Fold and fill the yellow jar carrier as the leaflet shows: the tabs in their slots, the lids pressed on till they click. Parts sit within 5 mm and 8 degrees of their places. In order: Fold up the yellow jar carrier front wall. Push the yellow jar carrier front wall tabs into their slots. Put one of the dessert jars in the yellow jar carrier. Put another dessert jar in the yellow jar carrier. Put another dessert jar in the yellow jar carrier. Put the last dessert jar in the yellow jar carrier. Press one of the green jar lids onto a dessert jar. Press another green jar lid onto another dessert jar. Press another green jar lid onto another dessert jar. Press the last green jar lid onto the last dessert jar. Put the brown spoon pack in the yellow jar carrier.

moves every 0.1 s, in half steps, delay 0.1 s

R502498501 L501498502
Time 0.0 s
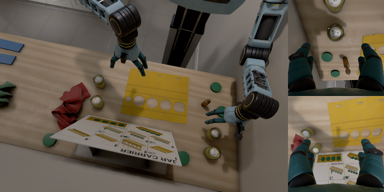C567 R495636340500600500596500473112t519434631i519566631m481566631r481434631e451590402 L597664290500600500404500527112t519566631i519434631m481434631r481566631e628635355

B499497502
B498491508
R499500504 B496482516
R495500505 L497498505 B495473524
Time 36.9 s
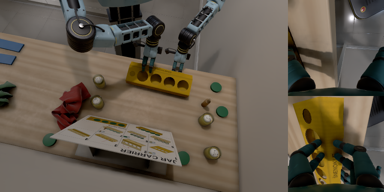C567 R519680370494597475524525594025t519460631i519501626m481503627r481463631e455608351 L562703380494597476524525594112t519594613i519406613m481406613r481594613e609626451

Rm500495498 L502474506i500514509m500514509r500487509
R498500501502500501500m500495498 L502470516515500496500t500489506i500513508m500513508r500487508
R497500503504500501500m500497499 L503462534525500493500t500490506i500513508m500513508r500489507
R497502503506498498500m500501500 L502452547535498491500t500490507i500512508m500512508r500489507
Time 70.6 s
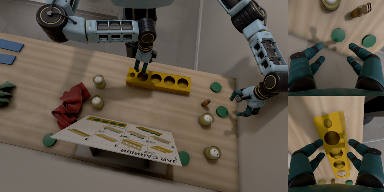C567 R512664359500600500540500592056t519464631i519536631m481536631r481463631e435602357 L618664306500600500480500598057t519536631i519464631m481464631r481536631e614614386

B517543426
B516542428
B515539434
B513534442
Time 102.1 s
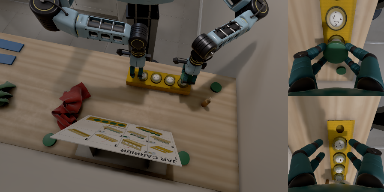C567 R505664353500600500517500599057t518463631i519536631m481536631r481463631e430598367 L564668347500600500517500599039t520526630i519471631m481471631r481528630e622615396

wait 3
L498500501
Lt499471488i501547473m501547473r501454474
Li501547473m501547473r501454474
Li501547473m501547473r501454474
Lt498471488i501547473m501547473r501454474
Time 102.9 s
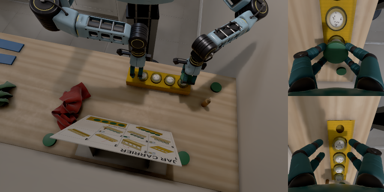C567 R505664353500600500517500599057t518463631i519536631m481536631r481463631e430598367 L564668347500600500517500599039t520527630i519471631m481471631r481528630e622615396

Li501547473m501547473r501454474
Li501547473m501547473r501454474
L499502504494500502500i501547473m501547473r501454474e505508505
L500506508486500502500i501547473m501547473r502454474
L501512512476498502500i502547473m502547473r502454474
L502514516470498504500i502547473m502547473r502454474
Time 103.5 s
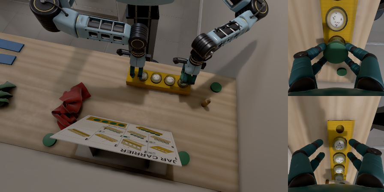C567 R505664353500600501517500599057t518463631i519536631m481536631r481463631e430599367 L564669347499600496517504598039t519527630i519471631m481471631r481528630e623616397

L501518518468500504500i502547473m502547473r502454474
L500516516469500506500i502547473m502547473r502454474
L499516513474500505500i502547473m502547473r502454474
L498516509i502547473m502547473r502454474
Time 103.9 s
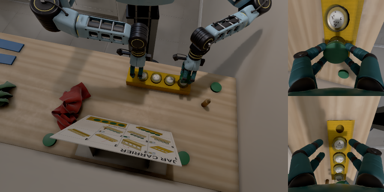C567 R505664353500600500517500599057t518463631i519536631m481536631r481463631e430599367 L565672349497597477516523596039t519527630i519471631m481471631r481528630e628615405

L499514504i502547473m502547473r502454474
L498510499i502547473m502547473r502454474
L497506497i502547473m502547473r502454474
L496502493i502547473m502547473r502454474
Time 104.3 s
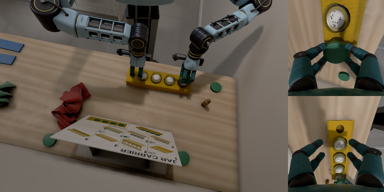C567 R505664353500600500517500599057t518463631i519536631m481536631r481463631e430599367 L564674349496596473515527595039t519527630i519471631m481471631r481528630e629615408

L498500492506500498500i502547473m502547473r502454474
L497502490518500497500i502547473m502547473r502454474
L498504492530500496500i502547473m502547473r502454474
L497508495538500494500i502547473m502547473r502454474
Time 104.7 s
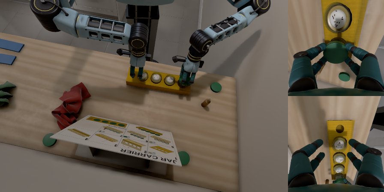C567 R505664353500600500517500599057t518463631i519536631m481536631r481463631e430599367 L564675348497598479516521596039t519527630i519471631m481471631r481528630e628616406

L497510497536500495500i502547473m502547473r502454474
L496510501526500495500i502547473m502547473r502454474
L499506502515500496500i502547473m502547473r502454474
Li502547473m502547473r502454474
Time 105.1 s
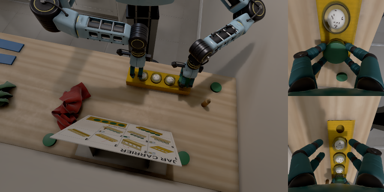C567 R505664353500600500517500599057t518463631i519536631m481536631r481463631e430599367 L564677347499600498516502599039t519527630i519471631m481471631r481528630e623619399

Li502547473m502547473r502455474
Li502547473m502547473r502455474
L499502502t499471489i502547473m502547473r502455474
Li502547473m502547473r502455474
Li502547473m502547473r502455474
L499508504i502547473m502547473r502455474
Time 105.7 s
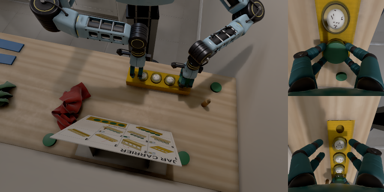C567 R505664353500600500517500599057t518463631i519536631m481536631r481463631e430599367 L564677347500600499516500599039t520527630i519471631m481471631r481528630e622619398

L499514502i502547473m502547473r502455474
L499520504i502547473m502547473r502455474
L499524504i502547473m502547473r502455474
L499526502t499470487i500546474m500546474r500455475
L499522504
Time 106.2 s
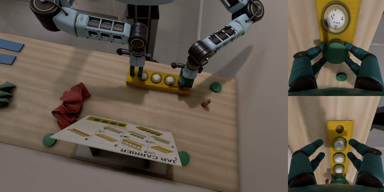C567 R504664353500600500517500599057t518463631i519536631m481536631r481463631e430599367 L564677347500600499516501599039t520526630i519472631m481471631r481528630e622619398

L499512504
L499502504
L499500504
L499500504
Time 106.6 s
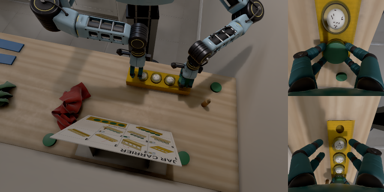C567 R505664353500600500517500599057t518463631i519536631m481536631r481463631e430599367 L564677347500600499516501599039t520526630i519471631m481471631r481527630e622620398

hold
hold
Lt499484495i500526491m500526491r500474491
Lt500501500i500501500m500501500r500501500
Lt500502500i500498500m500498500r500502500
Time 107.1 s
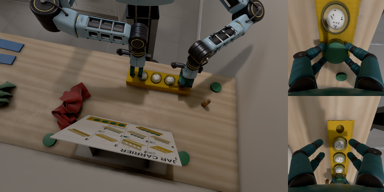C567 R505664353500600500517500599057t518463631i519536631m481536631r481463631e430599367 L564677347500600499516501599039t520526630i519471631m481471631r481528630e622619398

Lt500504500i500497500m500497500r500504500
Lt500509500i500492500m500492500r500509500
Lt499511501i500491500m500491500r500510500
Lt499507501i500493500r500507500
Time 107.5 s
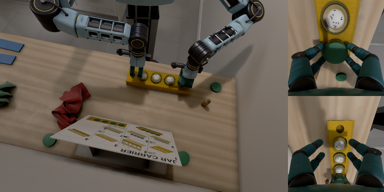C567 R505664353500600500517500599057t518463631i519536631m481536631r481463631e430599367 L564677347500600500516500599050t520532630i519466631m481466631r481533630e622620398

Li500498500m500498500
hold
hold
L501488502
L502470501
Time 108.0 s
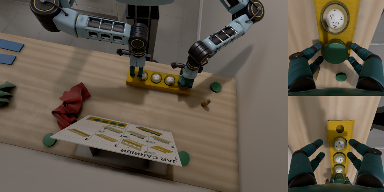C567 R505664353500600500517500599057t518463631i519536631m481536631r481463631e430599367 L564677347500600500516500599062t519539631i519461631m481460631r481539630e622620398

L513450501
L529436500
L556438500
L585452500
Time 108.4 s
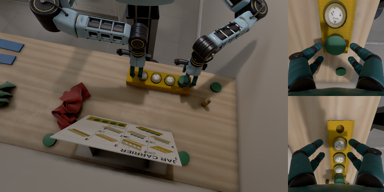C567 R505664353500600500517500599057t518463631i519536631m481536631r481463631e430599367 L567669347500600499516501599062t519539631i519461631m481460631r481539630e623617398

L606470501
L618486499
L622494500
L624498500
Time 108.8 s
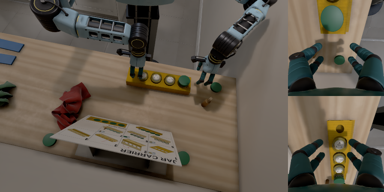C567 R505664353500600500517500599057t518463631i519536631m481536631r481463631e430599367 L585664347500600500516501599062t519539631i519461631m481460631r481539630e631610407

L622502498
L618512499
L601532500
L579556502
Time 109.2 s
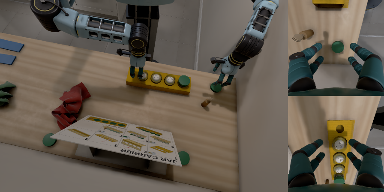C567 R505664353500600500517500599057t518463631i519536631m481536631r481463631e430599367 L606666346500600500516500599062t519539631i519461631m481460631r481539630e635603416

L552572501
L525574502
L509558504
L501534504
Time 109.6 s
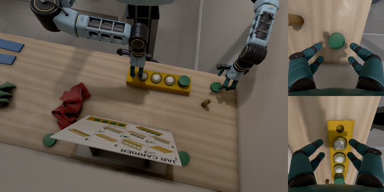C567 R505664353500600500517500599057t518463631i519536631m481536631r481463631e430599367 L615677346500600500516500599062t519539631i519461631m481460631r481539630e636604418

hold
L497502503
hold
hold
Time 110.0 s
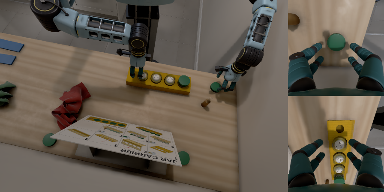C567 R505664353500600500517500599057t518463631i519536631m481536631r481463631e430599367 L615680346500600500516500599062t519539631i519461631m481460631r481539630e635605417

L494514502
L490534503
L489552505e492518486
L491560505
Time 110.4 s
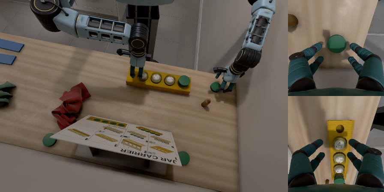C567 R505664353500600500517500599057t518463631i519536631m481536631r481463631e430599367 L614684346500600500516500599062t519539631i519461631m481460631r481539630e635606417

L493552504500500500500
L495540503
L497522503
hold
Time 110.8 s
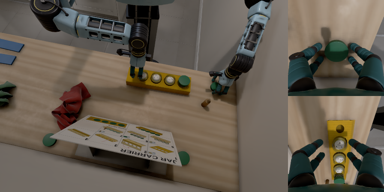C567 R505664353500600500517500599057t518463631i519536631m481536631r481463631e430599367 L613692346500600500516500599062t519539631i519461631m481460631r481539630e634609415

hold
hold
Lt499488500i500512500m500512500r500487500
hold
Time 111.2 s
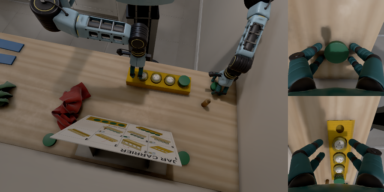C567 R505664353500600500517500599057t518463631i519536631m481536631r481463631e430599367 L613693347500600500516500599062t519539631i519461631m481461631r481539630e634610415

L499500502t500488500i500512500m500512500r500488500
Lt500495500i500508500m500504500r500496500
Lt500488497i500519495m500519495r500482495
Lt500476491i500537485m500538485r500464485
Lt500467485i500549473m500549473r500452473
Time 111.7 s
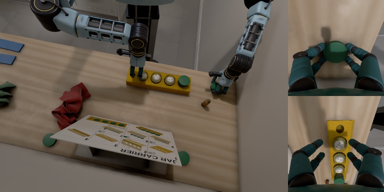C567 R505664353500600500517500599057t518463631i519536631m481536631r481463631e430599367 L613693347500600500516500599043t519529631i519469631m481469631r481530631e634610415

Lt500469486m500548474r500454474
R490500503 L499490504t499470487r500455475
R478500502 L499470502t499471488i500547474
R457500501 L499440502
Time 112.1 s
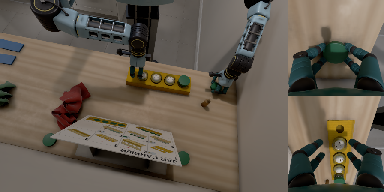C567 R505664353500600500517500599057t518463631i519536631m481536631r481463631e430599367 L613693347500600500516500599039t520526629i519471631m481470631r481527630e634609415

R438498502 L496410501
R430498502 L492392502
R432498502 L482384503
R449500501 L462394504
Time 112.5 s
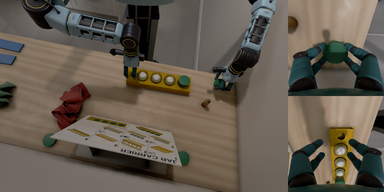C567 R496664353500600500517500599057t518463631i519536631m481536631r481463631e422599370 L613680346500600500516500599039t520526629i519471631m481470631r481527630e635605417

L433416506
R488500501 L406446506
L386472506
L373488507
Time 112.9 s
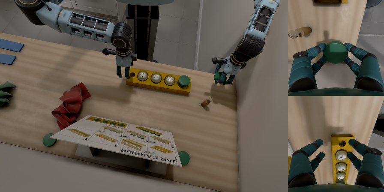C567 R490664353500600500517500599057t518463631i519536631m481536631r481463631e417598373 L604666347500600500516500599039t520526629i519471631m481470631r481527630e636602416

L368496509e469540438
L366498509
L366498509
L366498509
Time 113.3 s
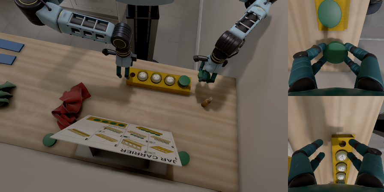C567 R490664353500600500517500599057t518463631i519536631m481536631r481463631e417598373 L582664348501600500516500599039t520526629i519471631m481470631r481527630e631609407

L368498509
L373498507
L384500508
L407508508i501548473m501548473r501455475
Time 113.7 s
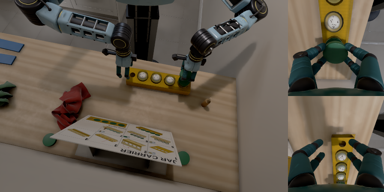C567 R490664353500600500517500599057t518463631i519536631m481536631r481463631e417598373 L560664349501600500516500599039t520526629i519471631m481470631r481527630e621617394

L434522507
L462526504i501547474m501548474r501455475
L482518503
Li501547474m501548474r501455475
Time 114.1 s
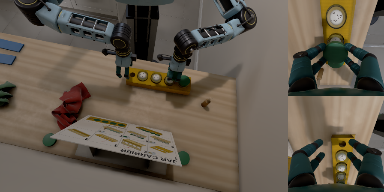C567 R490664353500600500517500599057t518463631i519536631m481536631r481463631e417598373 L547667350501600500516500599039t520526629i519471631m481470631r481527630e612622388

L499502502t498472488i501548473m501548474r501455475
Li501548473m501548474r501455475
Li501547473m501547474r501455475
Li501547473m501547474r501455475
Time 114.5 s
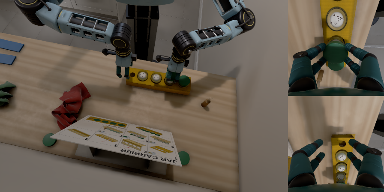C567 R490664353500600500517500599057t518463631i519536631m481536631r481463631e417598373 L546668350500600500516500599039t519526629i519471631m481470631r481527630e612622388

Li501547474m501547474r501455475
Li501547474m501547474r501455475
R501500502 Li501547474m501547474r501455475
Li501547474m501547474r501455475
Li501547474m501547474r501455475
Lt499471489i501547474m501547474r501455475
R501498504 Li501547474m501547474r501455475
Li501547474m501547474r501455475
L501500504498500501500i501547474m501548474r501455475
L502504506490502503500i501547474m501548474r502455475
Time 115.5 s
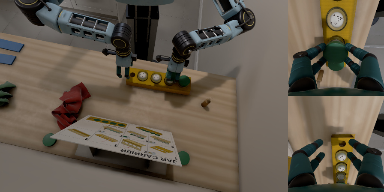C567 R490664353500600500517500599057t518463631i519536631m481536631r481463631e417598373 L546668350500600500516500599039t519526630i519471631m481470631r481527630e612622388

L503510510482502503500i502547474m502548474r502455475
L504514514472500503500i502547474m502548474r502455475
L504516515468500504500i502547474m502548474r502455475
L503518518467500507500i502547474m502548474r502455475e535496536
